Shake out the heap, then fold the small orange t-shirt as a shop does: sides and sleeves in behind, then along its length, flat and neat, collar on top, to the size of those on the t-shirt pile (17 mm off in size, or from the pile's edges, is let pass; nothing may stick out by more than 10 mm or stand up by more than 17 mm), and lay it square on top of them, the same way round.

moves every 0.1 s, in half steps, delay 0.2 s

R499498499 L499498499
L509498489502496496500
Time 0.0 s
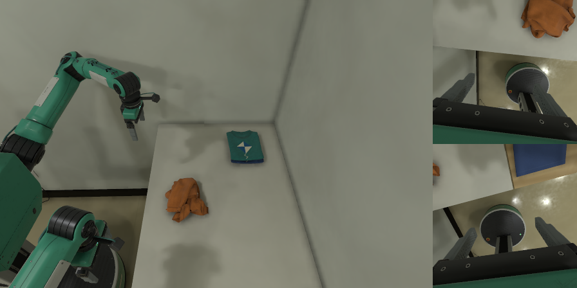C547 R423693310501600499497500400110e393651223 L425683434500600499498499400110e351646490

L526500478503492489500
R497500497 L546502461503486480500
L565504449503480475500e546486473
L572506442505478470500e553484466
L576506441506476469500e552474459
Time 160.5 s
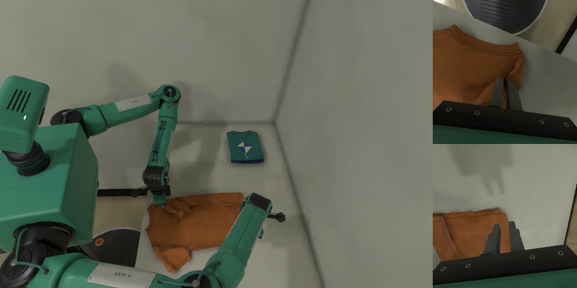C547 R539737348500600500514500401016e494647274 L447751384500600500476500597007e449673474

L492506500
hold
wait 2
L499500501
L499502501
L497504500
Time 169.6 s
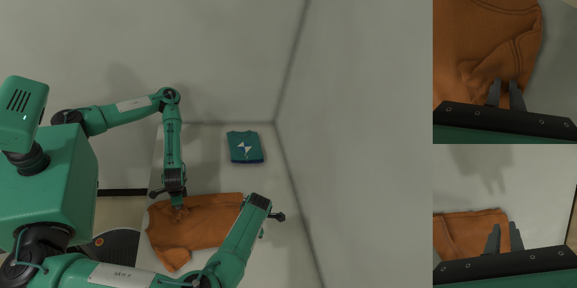C547 R539737348500600500514500401016e494647274 L464755386500600500475500597016e448676475

L513460490
L530464482
L544474474501502501500
L549484470
L532510481
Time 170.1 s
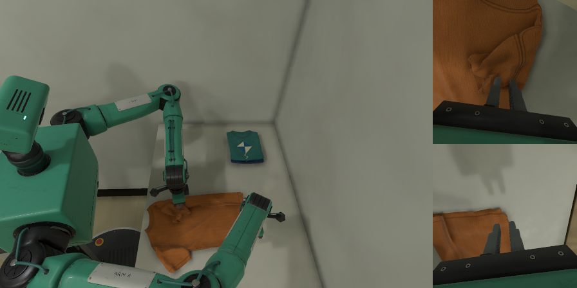C547 R539737348500600500514500401016e494647274 L469747384500600500475500597016e451670471

L509534495
L499544501
L499542501
L497524500
hold
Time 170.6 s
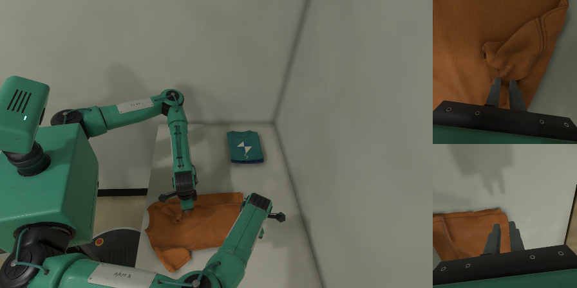C547 R539737348500600500514500401016e494647274 L475754380499600500476500597016e453675467

hold
hold
L497468500500500500520
L497434494e504458499
L496426476501500499500
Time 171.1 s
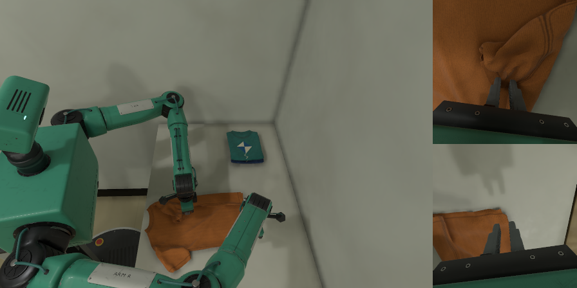C547 R539737348500600500514500401016e494647274 L475753380499600500476500597026e453674468

L497436453
L496446429
L496458415
L497476442
L496492479
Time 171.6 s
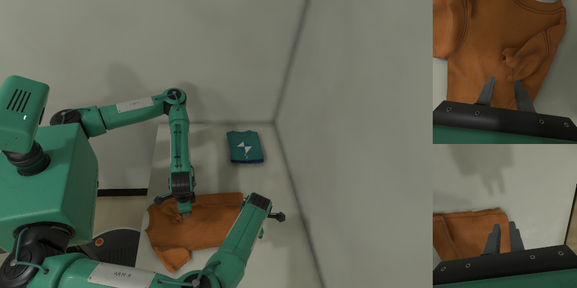C547 R539737348500600500514500401016e494647274 L474737366500600501476499597036e459666456

hold
L497498503499500499500
hold
R497498500500500500520 L497498497
R497502500 L496498479
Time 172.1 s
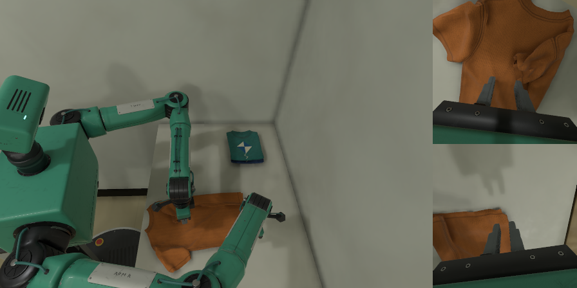C547 R539737348500600500514500401016e494647274 L474736363500600500476500597036e460665454

R496508498 L492500455500502500500
R497516497503500500500 L489502430503506500500e524504430
R497520497 L488502415503506500500e526500414
R496520498 L488504409501506499500
R494518500501500499500 L488506412501508499500
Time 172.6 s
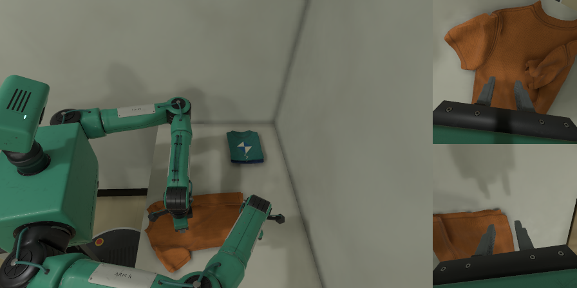C547 R538740348499600501514501401036e494649273 L472736349500600502479498598036e465666439

R494518500503500500500 L488508415500508500500
R496520498503500500500 L486510416500506500500
R496520498 L488522421501504499500
R494520500501500499500 L490534426e499520421
R496516501503500500500 L493534443500500500500
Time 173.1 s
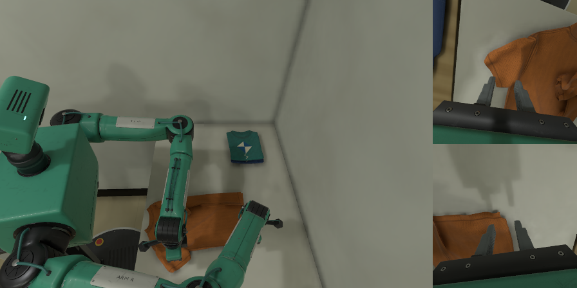C547 R538746347500600503515503401036e494653273 L470740325500600503484497599036e468670415

R497510500 L494526464500500500500
L495514483
hold
hold
hold
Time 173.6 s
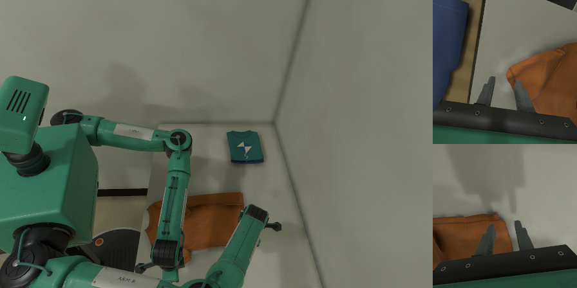C547 R537749347499600504515504401036e494654272 L468746316499600504485496599036e467673405

L499498501
hold
R496502501 L496504504
R496508501 L490514510
R494514503 L487520510500502500500
R496516504 L491522505
R496516501 L497524503
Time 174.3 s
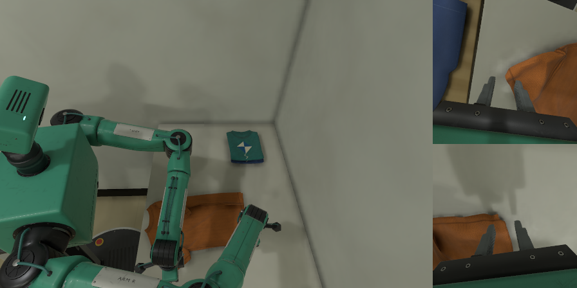C547 R537750347499600504515504401036e494655273 L467748317500600504485496599036e467675406

R496516501 L499526501
R496510501 L497520503
hold
R497498503
L497498500
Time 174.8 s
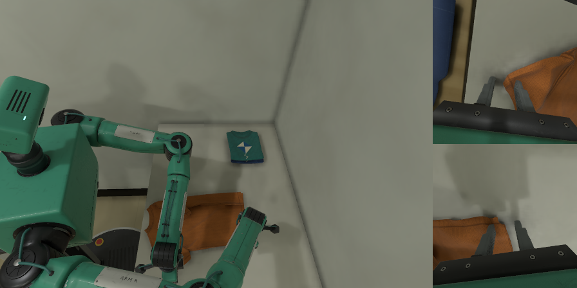C547 R537754347499600504515504401036e495657273 L467755317500600504485496599036e467678406

hold
R497500500
R497502500 L499500501
R499502501 L499502501
R497502503 L499504501
R497504503
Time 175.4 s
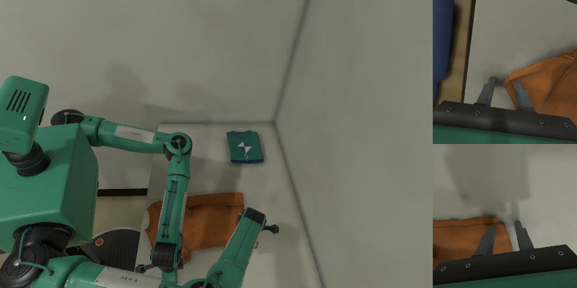C547 R537755347499600504515504401036e495658273 L467755317500600504485496599036e467678406

R497504500 L499502501
R497504500 L499502501
R497504503 L499504501
R499504501
hold
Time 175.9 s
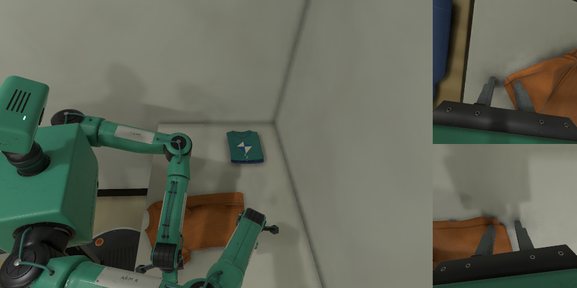C547 R537756347499600504515504401036e495659274 L467756317500600504485496599036e467679406

R497504500 L499502501
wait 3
R497504500499498499464 L497502503500500500464
R497504503
L498502504
R497504503 L497502506
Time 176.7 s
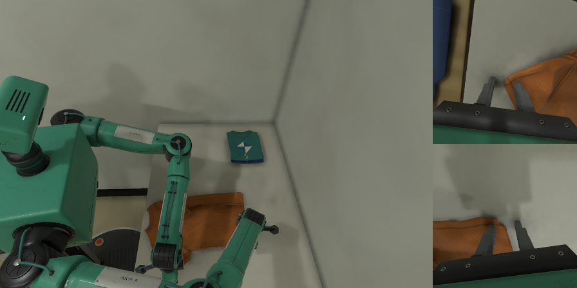C547 R537756348500600505515505401024e495659274 L467756317500600504485496599024e467679405

R496504504 L498502507
R496504507 L498502510
R497504508 L498502510
R497504508 L498502510
R496504507 L497502508
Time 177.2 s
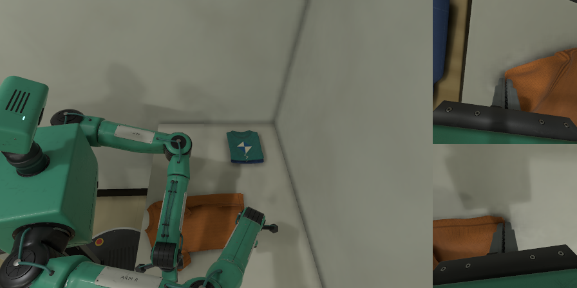C547 R536756349500600504515504401002e495659275 L467756318500600504486496599002e467679407

hold
hold
L498502504
R497502503
hold
R497504500
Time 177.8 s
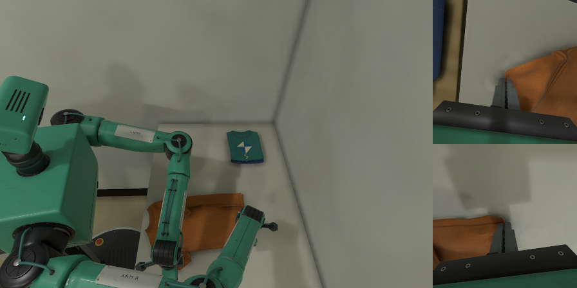C547 R536756350500600504515504401002e495659276 L467756320500600504485496599002e467679408

R497504500
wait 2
R497500500496502501500 L497492503497500500500
R497494500493502501500 L496478504494500500500
R497488503490500498500 L496466507493500498500
R497484506490500498500 L496458510492500500500
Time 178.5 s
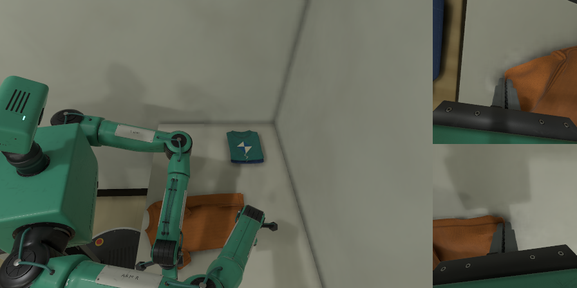C547 R536756350499600503515503401002e495658277 L467755320500600503485497599002e467678410

R497480506489500497500 L495454513490500498500
R498480507487500498500 L495452515490500498500
R496480510487500498500 L494452520489500500500
R496482510487500498500 L492454527489500500500
R495482513487500498500 L492456530490500498500
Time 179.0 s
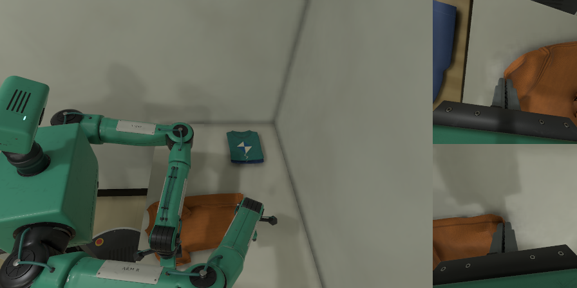C547 R536752351501600492515492401002e496654283 L466743323501600494485506599002e468673419

R495482513487500498500 L492458532490500498500
R497484514487500498500 L491462537490500498500
R497488514487500498500 L491466542490500498500
R494490517487500498500 L492470544489500500500e487486565
R494490517489500497500e499496542 L491474545490500501500e483490566
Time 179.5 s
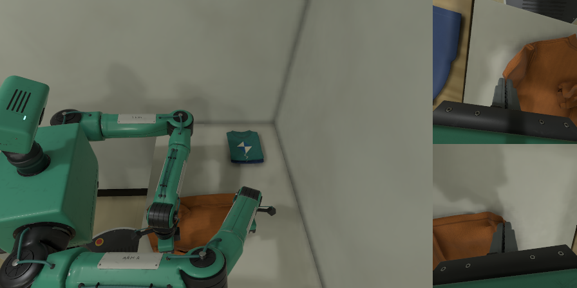C547 R536747354502598481514481403002e496652292 L464732332503599485485516598002e466669434

R495490515489500497500e500498544 L489478546492500500500
R497490517489500497500e499502540 L490484548493500498500
R494498517490500498500e499510540 L490492551493500498500
R495498518490500498500 L490496551492500500500
R494498517490500498500 L489500552492500500500
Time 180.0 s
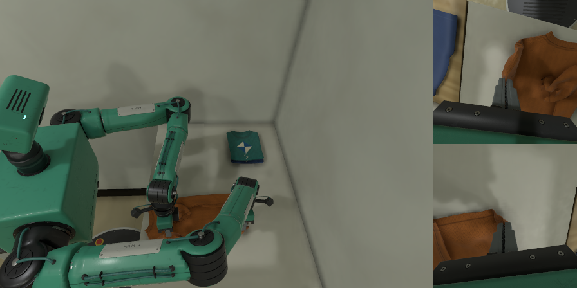C547 R535746359504595471514470406002e496651301 L463726345504597476486524596002e461668452

R495498518490500498500 L489502552492500500500
R494500517490500498500 L490506551490500498500
R495502515490500498500 L490510548490500498500
R497506514487498498500 L489518546492500500500
R497508514487498498500 L491522545493500498500
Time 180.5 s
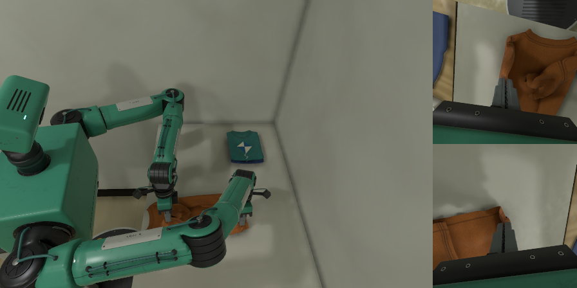C547 R534746364505592462513462409002e495652311 L461727359505595468486532594002e451672471

R497508514490500498500 L492526544493500498500
R495506513492500497500e495526530 L491530539492500500500
R494508511490500498500e495534527 L492530532492500500500
R497508508490500498500e494532522 L494530528493500498500
R497506506 L494526522496500498500
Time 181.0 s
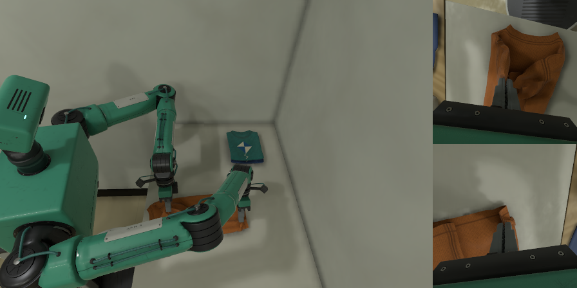C547 R533748368507588453513452413002e493658320 L459734371506592461486539591002e439678485

R497506503496500498500 L495520515497500500500
L497510506
R499500499 L500502500499500499500
hold
hold
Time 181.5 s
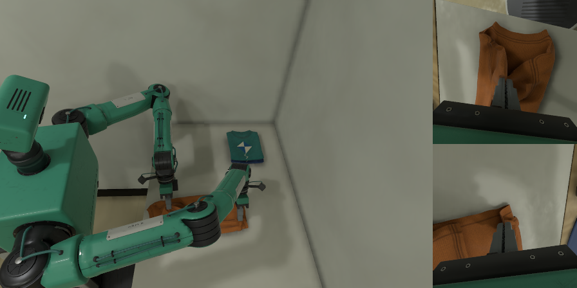C547 R533750369507585449512448415002e492661323 L458740376506591458486542590002e433681489

hold
hold
R499498496
L499498496
R499498496
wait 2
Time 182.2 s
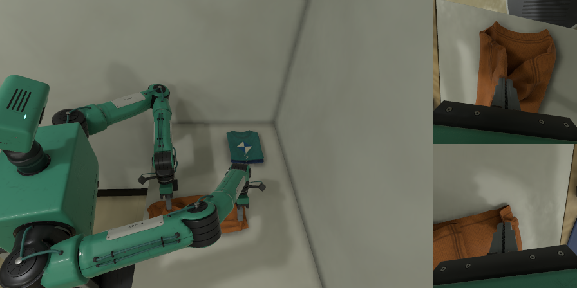C547 R533750369507586449512448415002e493661323 L458740376507590458487543589002e434681489

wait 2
R499500501 L498504504
R497500506497500500500 L497510508
R496502510496500498500 L495516515499500501500
R495502513496498498500 L494520520
R495504513496498498500 L494522520
R495504513496500498500 L494522514
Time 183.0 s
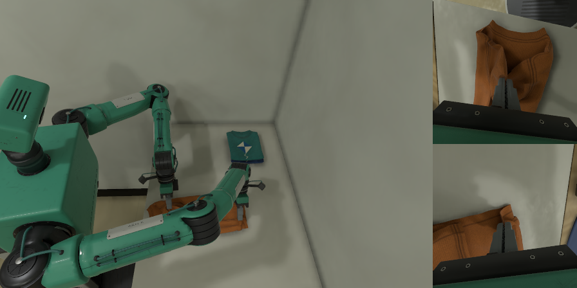C547 R533751371508584447512446416002e491662326 L458743379506590457486543589002e430683492

R497504511496500498500 L495520513
R497504508494500500500 L497518511
R497504506496500498500 L498514507
R497502503496500498500 L498510504
R499500501
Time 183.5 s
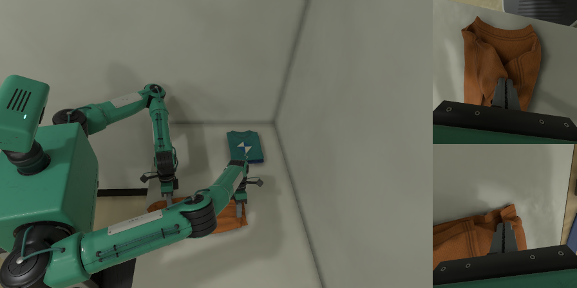C547 R532752375508582443512443419002e489665332 L457748383506590457486543589002e426685494

L499500499
hold
hold
L496500501
L493500504
R500498497 L493498507
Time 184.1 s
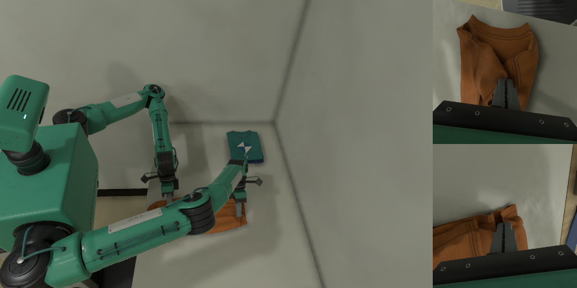C547 R532753375509581442512441420002e489666333 L457750384506590457486543589002e425685494

R500498497501500499500 L491498508501502499500
L490498510
R500498500 L490498510503500500500
L491498508
L494498506
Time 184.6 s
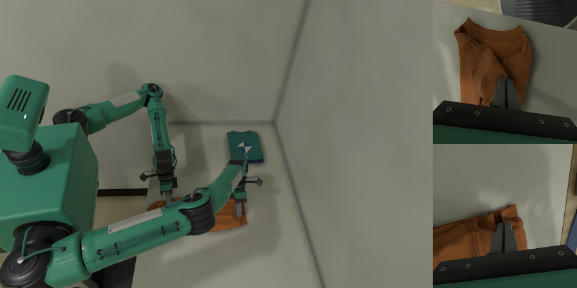C547 R533753375509581443512442420002e489666333 L455750386506591458487542590002e423685496

hold
hold
hold
hold
R500500497501500501512 L499506499503500500511
R500504497 L499512499
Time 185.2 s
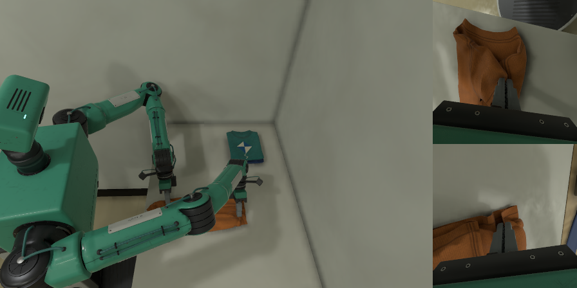C547 R533753376509581443512442420002e489666333 L454750388506591459487542590002e422684497

hold
hold
hold
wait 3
R496488507503500500500 L500492503503498500500
R494476517506498500500 L498484507507498502500
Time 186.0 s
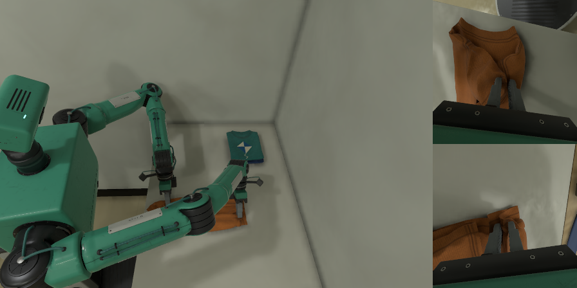C547 R533753375508582443512442419014e489667333 L454751388506591460487541590013e422685497

R494468517508496503500 L497476508510500502500
R496466510513494505500 L496474507510500502500
R496470504515492507500 L497476503511500500500
R496472501515490507500 L500478500513500502500
R497476500517488506500 L501480501513500502500
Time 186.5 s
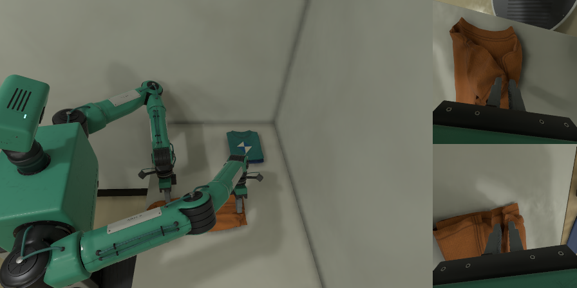C547 R532747379508586450517449416014e490661329 L454746390505594466485534593013e425681496

R499478499518488507500 L501482501513500502500e526476484
R497480497517488509500 L500484497513500502500
R496482496515488507500 L503484494513500502500
R497486494515488507500 L504486493513500502500
R497490491517490509500 L503488492513500502500
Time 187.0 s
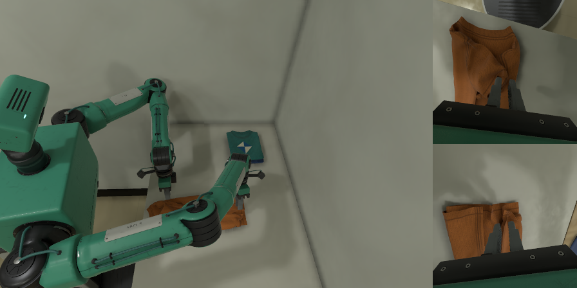C547 R532741379507593464530464412014e493655319 L454742390504597477485523596013e432675491

R497494491514492506500 L502492490510500502500
R497496491508494503500 L502496490507500502500
hold
R497498500501500501500
hold
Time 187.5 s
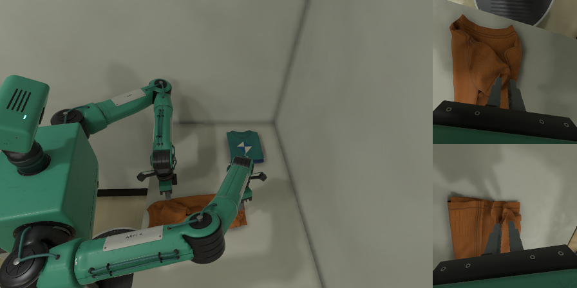C547 R532740378504597475539476411014e495654311 L456740388502599486485514598013e438673486

hold
L496500487503496500500
L494502473507490502500
L491506464513484502500
L491510462516480502500
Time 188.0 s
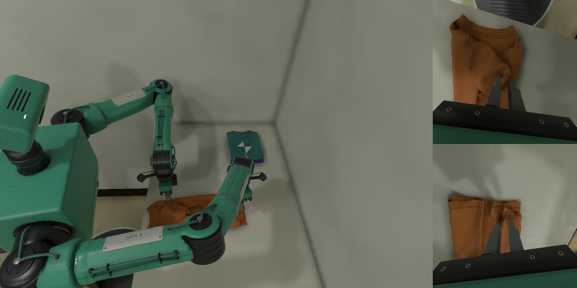C547 R531740378504597475538476411014e495654311 L455740387502599487483513598013e441673483

L491514470514480503500
L493522481513482502500
L496538493507490502500
L497552497
L497550500500500500500
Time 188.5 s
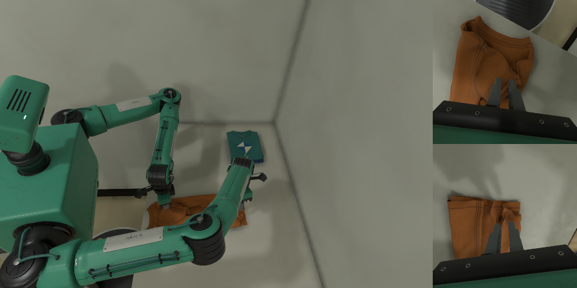C547 R531740378503597476538476411014e495654311 L453745379501600500467501594013e450677471

L499540501
L499522499
hold
hold
hold
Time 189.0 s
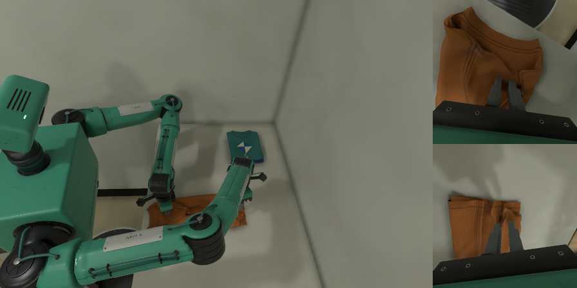C547 R531740378504597476538476411014e495654311 L453755379500600500466500594013e450682470

L499486499
L499470499500498500500
L503466497500494500500e504476502
L509470495500488500500
L523478492500484500500
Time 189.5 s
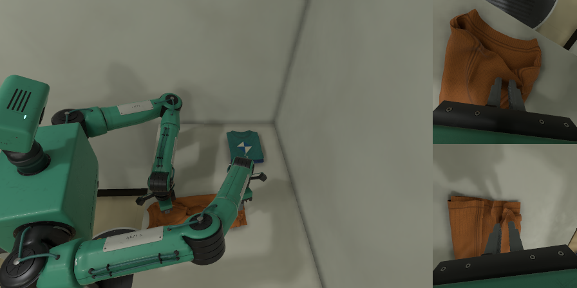C547 R531740378504597476538476411014e495655311 L454750379500600500464500593013e450679471

L536484488500480500500
L543488487501478499500
L544488485501478499500
L536492488500478500500
L524498491500480500500
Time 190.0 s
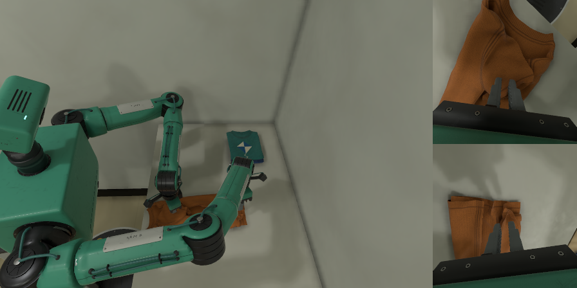C547 R532740378504597476538476411014e495655311 L463746376500600500448500585013e453677467

L513516496500488500500
L504534499
L499538499
L499532499
L497520500
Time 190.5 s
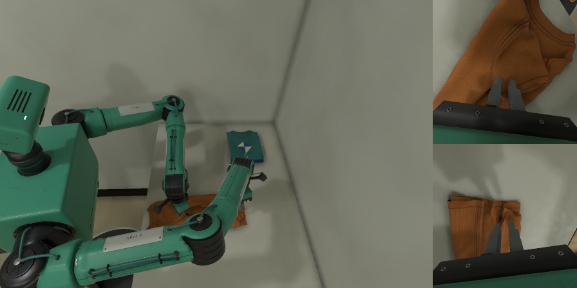C547 R531740378504597476538476411014e495655311 L467752375499600500440500580013e453681465

hold
hold
hold
hold
L499480499500500500525
L499462499500498500500
